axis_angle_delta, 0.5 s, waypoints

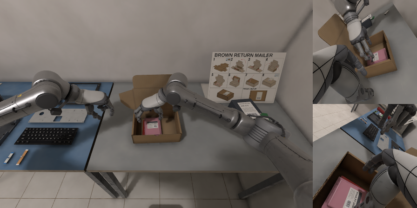R 553 32 103, 1 2 -100, 0 100 2, 83, tips 11 2 134, 26 99 135, 7 103 135, -11 44 71. L 519 223 173, 3 -8 -100, -37 93 -9, 19, tips 14 -26 134, 17 -76 136, 7 -47 80, -11 -44 71. Base. Head 0 47. Camera 135 2 659, 68 0 -73, 0 -100 0

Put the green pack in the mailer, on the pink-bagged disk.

right position: 1.1 -18.8 2.2; rotation: 0.01 0.01 -1.00 29.3; gripper: 7.9; thumb: 0.0 0.1 0.0; index: 0.0 0.1 0.0; middle: 0.0 -0.3 0.0; ring: 0.0 0.0 0.0
left position: 0.0 -0.1 0.0; rotation: 0.80 -0.60 0.06 0.1; gripper: 2.0; thumb: 0.0 -0.1 0.0; index: -0.1 0.0 0.0; middle: 0.0 0.0 0.0; ring: 0.0 0.0 0.0
base: 0.0 0.0 0.0
